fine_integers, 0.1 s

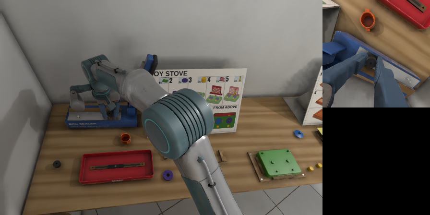R 693 -13 83, -1 0 -100, 36 93 0, 24. Base. Camera 219 172 752, 43 -46 -78, -65 -76 9
69330,-1274,8317,-5758,-30814,-52,2425,0,0,0

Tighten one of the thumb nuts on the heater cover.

69709,-1481,8280,-9471,-29981,-40,1613,7,6,0
